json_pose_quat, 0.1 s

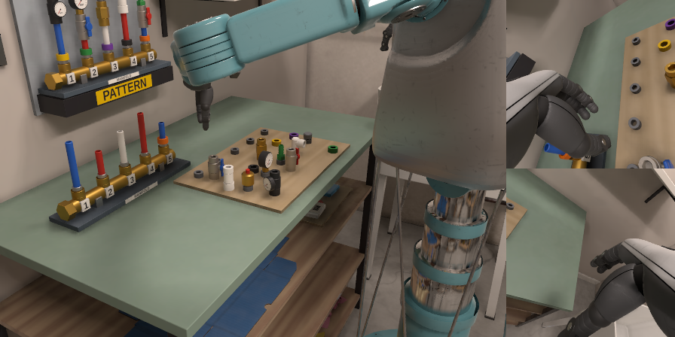R 378 -293 261, 0 0 -100, 100 0 0, 96, tips 15 -12 123, 21 106 124, 4 106 125. L 528 287 140, 0 -1 -100, -85 53 0, 37, tips 15 -21 124, 21 -73 125, 4 -73 125. Base. Camera -410 901 529, 70 -57 -42, -64 -77 -1
{"right": {"position": [0.378, -0.293, 0.261], "rotation": [0.000, 0.707, 0.707, 0.000], "gripper": 0.096, "thumb": [0.015, -0.012, 0.123], "index": [0.021, 0.106, 0.124], "middle": [0.004, 0.106, 0.125]}, "left": {"position": [0.528, 0.287, 0.140], "rotation": [0.003, 0.487, -0.874, 0.004], "gripper": 0.037, "thumb": [0.015, -0.021, 0.124], "index": [0.021, -0.073, 0.125], "middle": [0.004, -0.073, 0.125]}, "base": [0.000, 0.000, 0.000]}

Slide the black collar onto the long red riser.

{"left": {"position": [0.479, 0.243, 0.117], "rotation": [0.003, 0.354, -0.935, 0.003], "index": [0.021, -0.072, 0.125], "middle": [0.004, -0.072, 0.125]}}
